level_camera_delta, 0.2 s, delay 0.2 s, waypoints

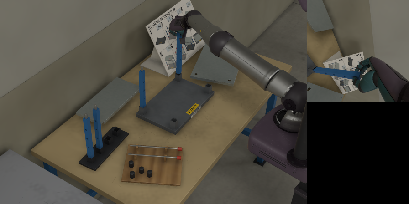R 129 1253 2054, 28 79 55, -89 0 45, 14, tips 18 38 122, 23 67 125, 4 66 124, -9 40 66, -21 39 60. Base. Camera 1564, 0 63 77, 100 0 0

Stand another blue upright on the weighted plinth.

R500510500501499500486t501520491i499490497m500491496r500500500l500500500 B500500500
